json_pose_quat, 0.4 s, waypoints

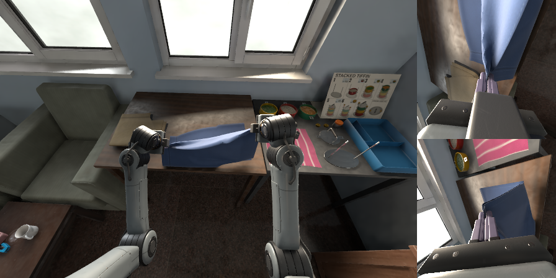R 686 -39 1041, 64 17 -75, -72 -20 -66, 4. L 562 352 921, 47 13 -87, -84 -23 -49, 5. Base. Head 18 52. Camera 231 23 1504, 58 19 -79, 31 -95 0
{"right": {"position": [0.686, -0.039, 1.041], "rotation": [0.280, -0.744, 0.568, -0.214], "gripper": 0.004}, "left": {"position": [0.562, 0.352, 0.921], "rotation": [0.199, -0.768, 0.589, -0.152], "gripper": 0.005}, "base": [0.000, 0.000, 0.000], "head": [0.315, 0.909]}

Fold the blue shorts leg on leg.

{"right": {"position": [0.711, -0.032, 1.020], "rotation": [0.270, -0.748, 0.570, -0.207], "gripper": 0.000}, "left": {"position": [0.585, 0.360, 0.902], "rotation": [0.186, -0.772, 0.591, -0.143], "gripper": 0.000}, "head": [0.313, 0.908]}
